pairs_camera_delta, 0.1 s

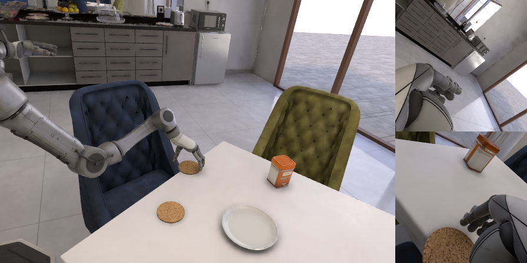R -42 136 1174, -5 87 49, 96 17 -21, 104, tips 9 -10 133, 25 112 135, 7 112 136, -11 113 132. L -637 -355 1158, 91 6 41, 35 39 -85, 104, tips 9 10 133, 25 -112 135, 6 -113 135, -11 -113 131. Camera 1454, 10 -87 -48

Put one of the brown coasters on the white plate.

R: position x=+1 y=+1 z=+0 rotation rx=-0.3 ry=+0.0 rz=-0.1 thumb thumb_x=+0 thumb_y=+1 thumb_z=+1 index index_x=+0 index_y=-1 index_z=+1 middle middle_x=+0 middle_y=+0 middle_z=+0 ring ring_x=+0 ring_y=+0 ring_z=+0 | L: position x=+0 y=+0 z=+0
